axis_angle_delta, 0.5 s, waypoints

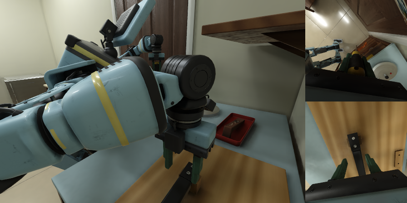R 339 -534 103, 0 0 -100, 68 -73 0, 54. L 428 253 230, -2 -1 -100, 97 -24 -1, 33. Base. Camera 248 -761 349, 13 93 -33, 99 -15 -3

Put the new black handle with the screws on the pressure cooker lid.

right position: 0.0 -0.7 0.1; rotation: -0.81 0.26 0.53 0.6
left position: 0.0 0.0 0.0; gripper: 0.0
base: 0.0 0.0 0.0
